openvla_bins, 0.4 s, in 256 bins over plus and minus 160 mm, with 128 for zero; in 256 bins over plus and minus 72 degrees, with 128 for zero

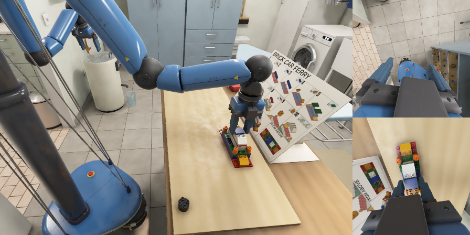R 221 41 660, -2 79 61, -100 4 -9, 41. L -513 -418 1133, 6 65 76, 96 17 -21, 94. Base. Camera 531, 2 -79 -61

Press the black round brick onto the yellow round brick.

128 125 126 128 128 128 108 128 128 128 128 128 128 255 128 128 128
